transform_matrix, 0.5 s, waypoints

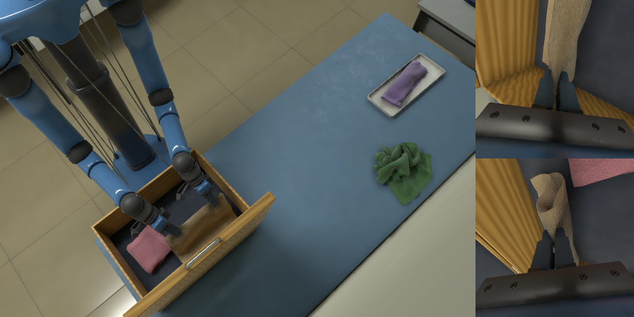R 634 -96 951, 52 28 -81, -84 -1 -54, 9. L 632 83 952, 55 7 -83, -84 -1 -55, 11. Base. Camera 1160 -95 2425, -37 22 -90, 63 77 -7
right matrix: 0.157 -0.839 0.521 0.634 -0.960 -0.006 0.280 -0.096 -0.232 -0.544 -0.806 0.951; gripper: 0.009
left matrix: 0.047 -0.836 0.546 0.632 -0.997 -0.009 0.071 0.083 -0.054 -0.548 -0.835 0.952; gripper: 0.011
base: 0.000 0.000 0.000

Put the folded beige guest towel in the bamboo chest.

right matrix: 0.133 -0.892 0.433 0.596 -0.960 -0.007 0.280 -0.096 -0.247 -0.453 -0.857 0.897; gripper: 0.005
left matrix: 0.038 -0.892 0.451 0.595 -0.997 -0.005 0.074 0.083 -0.064 -0.452 -0.890 0.898; gripper: 0.007
